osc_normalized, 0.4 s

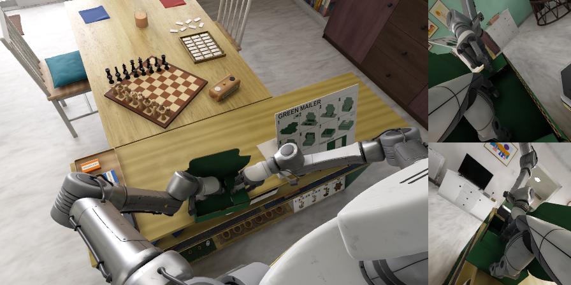R 435 -105 808, 4 34 -94, 12 93 35, 36, tips 13 17 134, 16 91 136, 7 47 80, -11 44 72. L 478 10 767, 10 -2 -99, 2 100 -1, 51, tips 11 -4 133, 16 -96 135, 7 -47 78, -11 -44 69. Base. Camera 90 241 1779, 50 -29 -82, -43 -90 6

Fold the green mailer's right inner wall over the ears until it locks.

[-0.004, -0.003, -0.021, -0.086, 0.013, -0.001, 0.43, 0.004, 0.011, 0.000, 0.005, -0.027, -0.001, 0.000, 0.000, 0.000, 0.000, 0.000, 0.000, 0.000, 0.000, 0.000, 0.000, 0.000, 0.000, 0.06, 0.000, 0.000, 0.000, 0.000, 0.000, 0.000, 0.000, 0.000, 0.011, 0.000, 0.000, 0.000, 0.000, 0.000, 0.000]
